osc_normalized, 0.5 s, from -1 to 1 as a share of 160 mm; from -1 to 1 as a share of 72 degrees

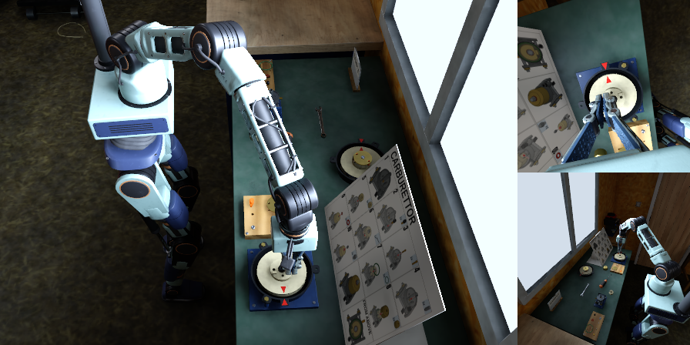R 375 -527 100, 1 0 -100, -100 4 -1, 2. Camera 252 -1069 1160, 6 62 -78, 99 -10 -1

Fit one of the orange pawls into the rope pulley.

[-0.006, 0.003, -0.102, 0.000, 0.000, 0.000, 0.99]
